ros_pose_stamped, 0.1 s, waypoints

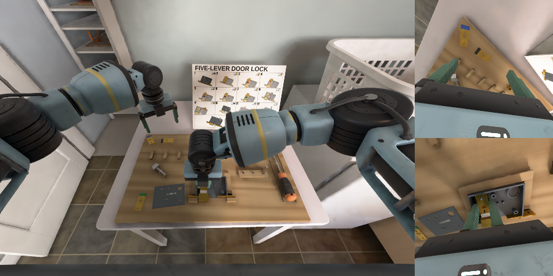R 431 13 779, 0 0 -100, 1 -100 0, 23. L 654 185 860, 1 0 -100, 49 -87 0, 110. Base. Head 0 48. Camera 204 0 1276, 67 0 -74, 0 -100 0
right_pose: {position: {x: 0.4312, y: 0.0129, z: 0.7786}, orientation: {x: -1.000, y: -0.003, z: -0.001, w: 0.002}}
right_gripper: {position: 0.0229}
left_pose: {position: {x: 0.6545, y: 0.1849, z: 0.8598}, orientation: {x: 0.967, y: 0.256, z: 0.003, w: 0.001}}
left_gripper: {position: 0.1100}
base: {forward: 0.0000, left: 0.0000, turn_left: 0.000}
head: {pan: -0.001, tilt: 0.838}

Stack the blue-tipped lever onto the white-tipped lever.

right_pose: {position: {x: 0.4313, y: 0.0129, z: 0.7795}, orientation: {x: -1.000, y: -0.007, z: 0.003, w: 0.002}}
right_gripper: {position: 0.0130}
left_pose: {position: {x: 0.6549, y: 0.1884, z: 0.8578}, orientation: {x: 0.967, y: 0.256, z: 0.002, w: 0.004}}
base: {forward: 0.0004, left: 0.0005, turn_left: 0.000}
head: {pan: 0.015, tilt: 0.837}
